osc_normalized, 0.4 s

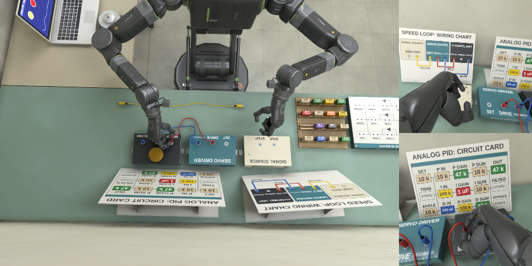R 629 -208 902, 26 62 -74, 92 -38 1, 3, tips 17 34 106, 19 58 108, 7 45 63, -10 43 56, -22 42 51. L 584 128 996, 23 -60 -77, -93 -36 0, 14, tips 17 -26 107, 17 -68 108, 6 -43 74, -10 -40 66, -22 -39 60. Base. Camera 899 -122 2066, -26 2 -97, -1 100 3

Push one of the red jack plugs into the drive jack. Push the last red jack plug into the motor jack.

[0.003, 0.002, 0.001, 0.000, 0.000, 0.000, 1.00, 0.002, 0.022, -0.015, 0.008, -0.022, -0.019, 0.000, 0.000, 0.000, 0.000, 0.000, 0.000, 0.000, 0.000, 0.000, 0.000, 0.000, 0.000, 0.000, 0.000, 0.000, 0.70, 0.000, 0.000, 0.000, 0.000, 0.000, 0.000, 0.000, 0.000, 0.000, 0.000, 0.000, 0.000, 0.000, 0.000, 0.000, 0.000, 0.000, 0.000]
